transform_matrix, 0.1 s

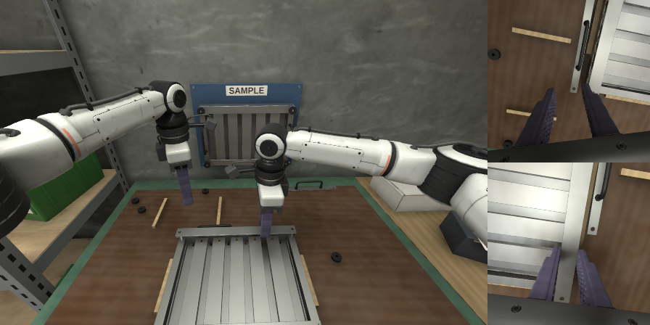R 489 -179 80, 0 0 -100, 97 -24 0, 25. L 593 12 156, 0 0 -100, -100 -9 0, 40. Base. Camera 156 -25 506, 82 -24 -52, -28 -96 0
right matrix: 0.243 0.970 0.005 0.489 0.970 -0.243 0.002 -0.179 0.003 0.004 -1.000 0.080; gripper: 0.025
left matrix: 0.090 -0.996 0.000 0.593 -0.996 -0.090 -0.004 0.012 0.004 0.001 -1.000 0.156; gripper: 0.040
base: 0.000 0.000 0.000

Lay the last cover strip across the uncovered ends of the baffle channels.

right matrix: 0.243 0.970 0.001 0.488 0.970 -0.243 0.004 -0.179 0.004 0.000 -1.000 0.071; gripper: 0.000
left matrix: 0.089 -0.996 0.000 0.592 -0.996 -0.089 -0.003 0.012 0.003 0.000 -1.000 0.155
